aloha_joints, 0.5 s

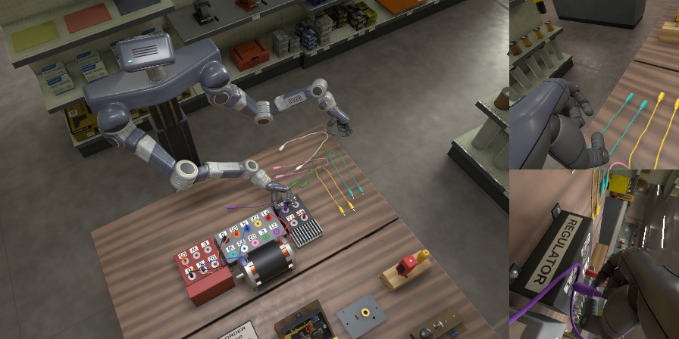R joints -34 69 -110 43 4 -49 38, 539 272 82, 86 -19 -47, 22 98 0, 10, tips 17 30 107, 18 65 107, 7 44 74, -10 41 66, -22 39 59. L joints 80 43 -19 81 42 -85 7, 397 624 202, 35 -29 -89, -64 -76 0, 14, tips 17 -26 107, 17 -68 108, 6 -43 74, -10 -40 66, -21 -39 59. Torso joints 671. Base. Camera 1181 -140 1587, -50 22 -84, 48 88 -5
[1.404, 0.746, -0.337, 1.422, 0.726, -1.476, 0.130, 0.15, 0.017, -0.026, 0.107, 0.017, -0.068, 0.108, 0.006, -0.043, 0.074, -0.010, -0.040, 0.066, -0.021, -0.039, 0.059, -0.602, 1.197, -1.912, 0.751, 0.064, -0.848, 0.655, 0.10, 0.017, 0.030, 0.107, 0.018, 0.065, 0.107, 0.007, 0.044, 0.074, -0.010, 0.041, 0.066, -0.022, 0.039, 0.059, 0.671, 0.000, 0.000, 0.000]

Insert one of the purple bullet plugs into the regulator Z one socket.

[1.404, 0.745, -0.337, 1.422, 0.725, -1.475, 0.130, 0.15, 0.017, -0.026, 0.107, 0.018, -0.068, 0.108, 0.006, -0.043, 0.074, -0.010, -0.041, 0.066, -0.021, -0.039, 0.059, -0.624, 1.174, -1.920, 0.714, 0.030, -0.847, 0.681, 0.08, 0.017, 0.032, 0.107, 0.018, 0.062, 0.108, 0.007, 0.044, 0.074, -0.010, 0.041, 0.066, -0.021, 0.039, 0.059, 0.671, 0.000, 0.000, 0.000]
